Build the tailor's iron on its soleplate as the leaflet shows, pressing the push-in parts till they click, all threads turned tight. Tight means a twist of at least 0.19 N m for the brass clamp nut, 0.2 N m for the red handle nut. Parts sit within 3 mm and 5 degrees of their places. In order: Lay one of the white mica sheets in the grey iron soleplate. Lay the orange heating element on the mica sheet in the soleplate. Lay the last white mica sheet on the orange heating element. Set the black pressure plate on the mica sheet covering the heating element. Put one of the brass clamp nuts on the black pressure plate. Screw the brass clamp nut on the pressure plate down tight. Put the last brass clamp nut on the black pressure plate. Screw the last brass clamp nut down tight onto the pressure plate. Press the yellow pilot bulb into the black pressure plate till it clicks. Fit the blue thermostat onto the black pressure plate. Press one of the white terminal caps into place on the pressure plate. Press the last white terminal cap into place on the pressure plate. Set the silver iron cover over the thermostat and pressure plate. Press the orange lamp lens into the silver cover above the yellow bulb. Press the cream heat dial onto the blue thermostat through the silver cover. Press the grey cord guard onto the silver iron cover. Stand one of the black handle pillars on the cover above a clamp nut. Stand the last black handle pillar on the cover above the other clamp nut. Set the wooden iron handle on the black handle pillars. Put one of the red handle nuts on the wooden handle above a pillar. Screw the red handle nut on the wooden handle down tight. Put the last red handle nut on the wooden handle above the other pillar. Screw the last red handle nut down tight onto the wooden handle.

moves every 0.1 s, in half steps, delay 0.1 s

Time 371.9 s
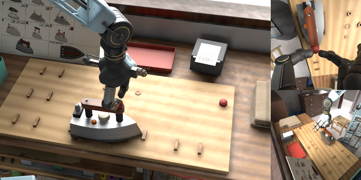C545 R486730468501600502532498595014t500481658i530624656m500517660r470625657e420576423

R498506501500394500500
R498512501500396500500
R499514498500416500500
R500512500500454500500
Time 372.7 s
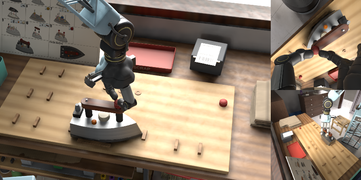C545 R485732468500600502441499581013t500481656i530624656m500518661r470625657e430574417

R501508502500538500500
R501510502501578502500
R501510502501604502500t500497505e464516535
R498510501498610501500
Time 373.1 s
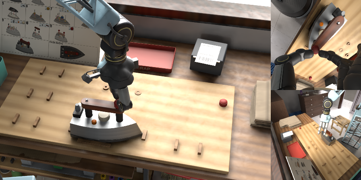C545 R486731468500600502471498596013t500482656i530624656m500518660r470625657e428575419

R498510501498610501500
R498512501500612500500t500496505
R501512502502612499500
R500512503500610500500t500496506e450526543
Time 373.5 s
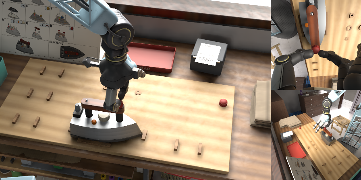C545 R486731468501600502544498590013t500481656i530624656m500517660r470625657e420577425

R500512503500610500500
R500512503500610500500
R500512503499610498500t500496506
R501512502499610498500t500496506e447540550
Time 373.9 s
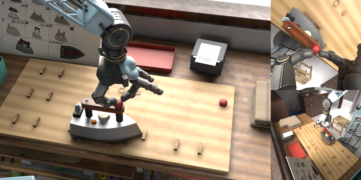C545 R486731467501600501593499536013t500481657i530624656m500517660r470625657e410582431

R501512502499608498500e446544551
R501512502500606497500t500496506e449546549
R501514502499606498500e451550547
R501514502499604498500e452552546
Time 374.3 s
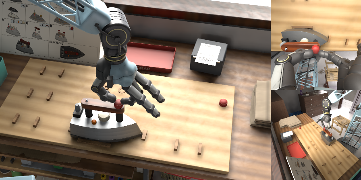C545 R485731467501600500594499465013t500481658i530624656m500517660r470625657e401589439

R501514502499604498500t500495506e455554547
R503514500499602498500e458556544
R503514500499602498500e461558545
R502514499497600500500e463558543
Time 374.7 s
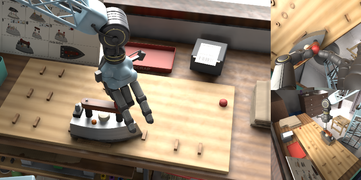C545 R485731467500600500549500413013t500481658i530624656m500517660r470625657e392597447

R502514499497602500500e466558541
R500514500498602501500e467560540
R500512500500600500500e469560536
R500510500498598501500e473556533
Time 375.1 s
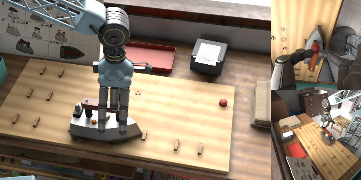C545 R485731468499600500482500402013t500481658i530624656m500517660r470625657e385607453

R500504500497598500500e475552529
R500502500497552500500t500495505
R500500500498478501500
R502498499500422500500e520464480
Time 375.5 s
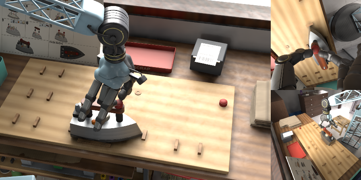C545 R485731467500600499439499420014t500480659i530624656m500517660r470625657e380615457

R502500499500404500500t500497502
R500500500500402500500t500499500
R500498500500402500500t500501498e528454471
R503498500500402500500t500502497
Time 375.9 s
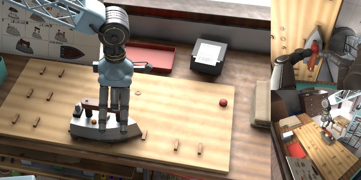C545 R485731467500600499501499400017t500477662i530624656m500517660r470625657e385606453

R501500502500400500500t500503497
R501500502500398500500
R503500500502398499500e538454464
R501498502502398499500t500501499
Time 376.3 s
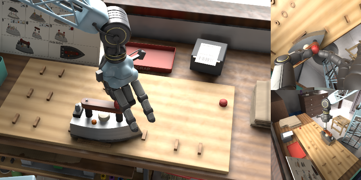C545 R486731467500600499565499424015t500479659i530624656m500517660r470625657e392596446

R501498502500398500500
R503500500500398500500
R501500502500398500500e542464463
R498500501502398499500
